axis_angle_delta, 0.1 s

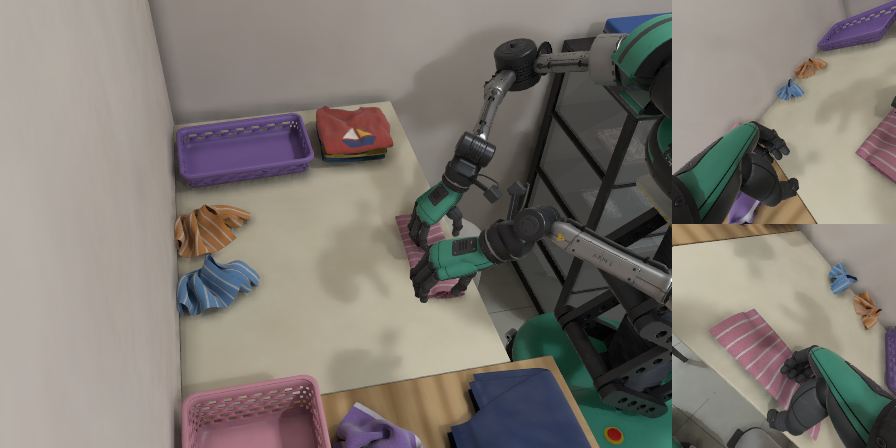R 507 -132 785, -24 -4 -97, 96 15 -24, 55, tips 14 12 124, 20 83 126, 4 82 125, -12 82 122, -27 84 110. L 604 109 926, 9 -4 -100, -93 35 -9, 36, tips 15 -22 124, 21 -72 125, 4 -72 125, -13 -73 122, -28 -75 109. Base. Camera 926 780 1772, -15 -70 -69, -98 20 0

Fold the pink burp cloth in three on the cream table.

right position: -1.4 -0.1 -0.1; rotation: -0.32 0.94 -0.12 0.4; gripper: 5.5; thumb: 0.0 0.0 0.0; index: 0.0 0.0 0.0; middle: 0.0 0.0 0.0; ring: 0.0 -0.1 0.0; little: 0.0 0.0 0.0
left position: 0.0 0.0 0.0; gripper: 3.5; thumb: 0.0 0.0 0.0; index: 0.0 0.1 0.0; middle: 0.0 0.0 0.0; ring: 0.0 -0.1 0.0; little: 0.0 0.0 0.0
